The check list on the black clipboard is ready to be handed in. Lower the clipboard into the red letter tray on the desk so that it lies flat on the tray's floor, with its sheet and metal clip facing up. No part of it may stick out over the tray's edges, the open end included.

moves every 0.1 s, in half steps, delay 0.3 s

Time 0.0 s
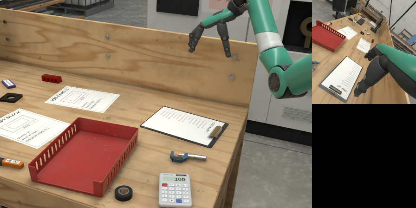C526 R560598584500600500407500536119t521486652i530630654m506630655

hold
R503512497t500506501i500494501m500494500
R506530495500502500500t500511501i500489501m500488500
R510554491t500511501i500488500m500488500
R513574485501504501500t500512500i500489500m500488500
R516590482t500512500i500489500m500488500
R518600481500504503500t500512500i500488500m500488500
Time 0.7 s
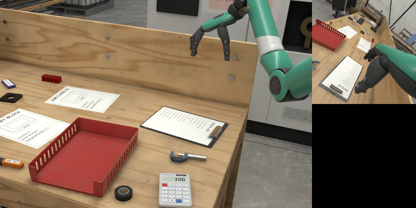C526 R561603583500600500407500536105t521495653i530620655m506621654

R521602481500506503500t500512500i500489500m500488500
R521602481501506501500t500511500i500488500m500488500
R519602480501506501500t500510500i500488500m500488500
R519602480501506501500t500509500i500495500m500495500
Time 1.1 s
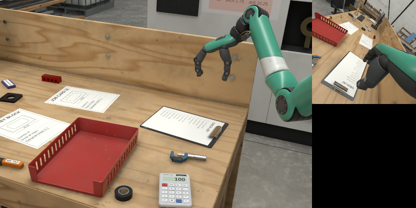C526 R564623579498600500408498539076t521510653i530605655m506606655

R519602480503504503500t500502500i500495500m500495500
R518602481503504503500t500502500
R518594484501504501500t500499500i500499500m500499500
R516584485501504501500t500507499i500496499m500498499
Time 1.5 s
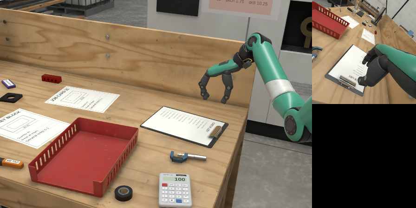C526 R569646575497600501410497543052t521522653i530594655m506594655

R512566489t500502500i500499500m500499500
R503546494t500504500i500497500m500498500
R499526499t500499500i500502500m500500501
hold
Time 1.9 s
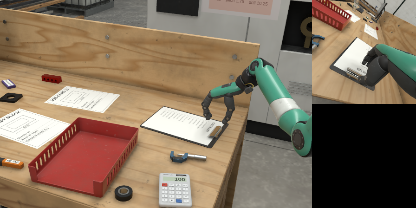C526 R572666572495600502411495546045t522525653i530590654m506591654

Rt500499500i500502500m500501500
R500498500
hold
R501502501
